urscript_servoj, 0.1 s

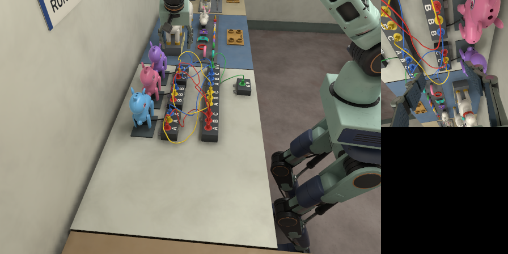R joints -11 42 -22 71 -9 62 -103, 649 -130 254, 8 -39 -92, 98 20 0, 80. Torso joints 382. Base. Camera 419 800 749, 13 -70 -70, -98 -19 1
servoj([-0.1919, 0.7329, -0.3883, 1.2472, -0.1505, 1.0819, -1.7978])
rq_move(107)
set_torso([0.382])
set_base([0.000, 0.000, 0.0000])

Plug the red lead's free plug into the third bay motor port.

servoj([-0.1798, 0.7234, -0.3788, 1.2210, -0.1428, 1.1179, -1.8166])
rq_move(108)
